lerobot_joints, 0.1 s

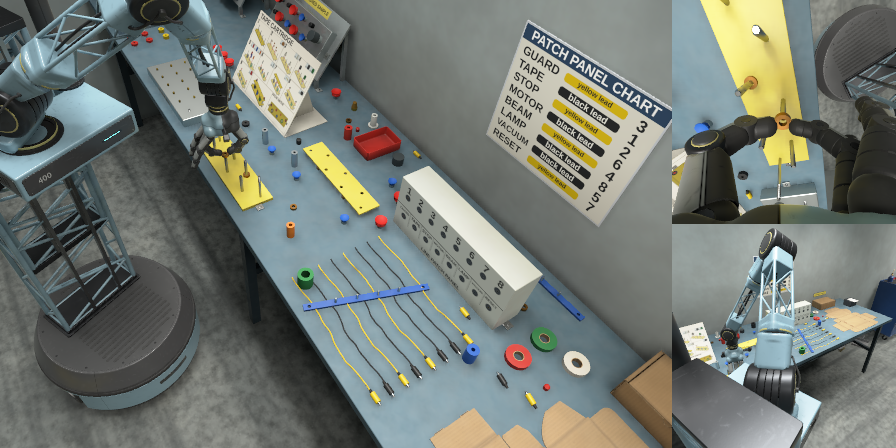R joints -28 49 41 128 -70 32 -106, 280 444 95, -1 0 -100, -62 -78 0, 13, tips 0 -21 158, 30 100 174, 0 16 160, -30 100 174. Torso joints 671. Base. Camera 1233 -432 1228, -33 56 -76, 83 56 6
{"j1.pos": -27.9, "j2.pos": 48.8, "j3.pos": 41.5, "j4.pos": 127.8, "j5.pos": -70.0, "j6.pos": 31.5, "j7.pos": -106.2, "grip.pos": 9, "thumb_x.pos": 0.0, "thumb_y.pos": -20.7, "thumb_z.pos": 158.1, "index_x.pos": 30.3, "index_y.pos": 100.1, "index_z.pos": 173.5, "middle_x.pos": 0.0, "middle_y.pos": 16.1, "middle_z.pos": 160.4, "ring_x.pos": -30.3, "ring_y.pos": 100.1, "ring_z.pos": 173.5, "t1.pos": 671.3, "forward.pos": 0.0, "left.pos": 0.0, "turn_left.pos": 0.0}

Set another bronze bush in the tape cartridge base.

{"j1.pos": -28.8, "j2.pos": 49.7, "j3.pos": 40.2, "j4.pos": 127.5, "j5.pos": -71.6, "j6.pos": 30.7, "j7.pos": -104.9, "grip.pos": 0, "thumb_x.pos": 0.0, "thumb_y.pos": -17.2, "thumb_z.pos": 156.5, "index_x.pos": 30.3, "index_y.pos": 100.5, "index_z.pos": 173.4, "middle_x.pos": 0.0, "middle_y.pos": 11.4, "middle_z.pos": 158.0, "ring_x.pos": -30.3, "ring_y.pos": 100.5, "ring_z.pos": 173.4, "t1.pos": 671.3, "forward.pos": 0.0, "left.pos": 0.0, "turn_left.pos": 0.0}
